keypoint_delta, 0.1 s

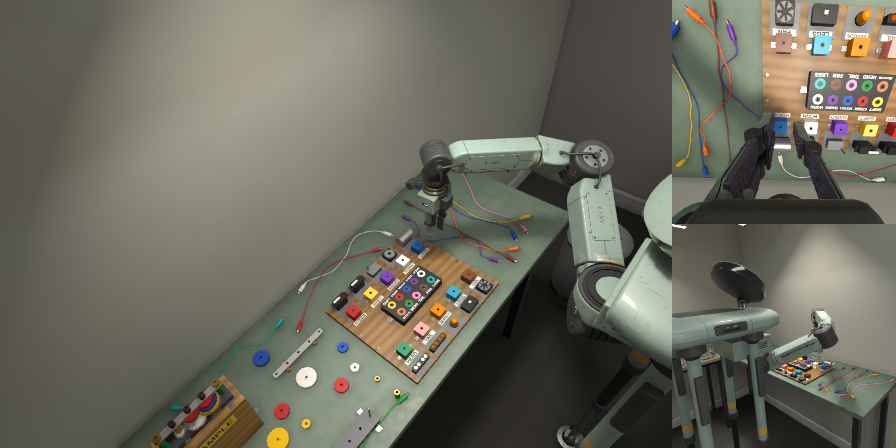R 144 961 839, 0 100 -1, -66 -1 -75, 24. Base. Camera 1129, -10 73 67, 99 14 0

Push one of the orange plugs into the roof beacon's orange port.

R504501505499500500497500502 B500500500
